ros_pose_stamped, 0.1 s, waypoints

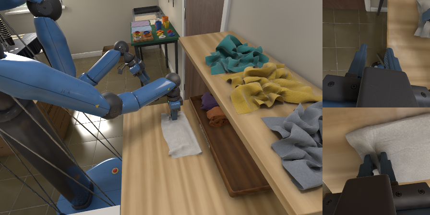R 534 82 14, 0 0 -100, 5 -100 0, 19. L 419 276 140, 46 -8 -88, -17 -99 0, 37. Base. Camera 416 -600 668, 6 76 -65, 99 -14 -8
right_pose: {position: {x: 0.5338, y: 0.0825, z: 0.0137}, orientation: {x: -1.000, y: -0.023, z: 0.001, w: 0.002}}
right_gripper: {position: 0.0187}
left_pose: {position: {x: 0.4195, y: 0.2764, z: 0.1401}, orientation: {x: 0.967, y: -0.082, z: 0.240, w: 0.019}}
left_gripper: {position: 0.0371}
base: {forward: 0.0000, left: 0.0000, turn_left: 0.000}

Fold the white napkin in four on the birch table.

right_pose: {position: {x: 0.5329, y: 0.0812, z: 0.0094}, orientation: {x: -1.000, y: -0.026, z: 0.001, w: -0.001}}
right_gripper: {position: 0.0137}
left_pose: {position: {x: 0.4200, y: 0.2760, z: 0.1390}, orientation: {x: 0.967, y: -0.086, z: 0.239, w: 0.015}}
base: {forward: 0.0003, left: 0.0001, turn_left: 0.000}
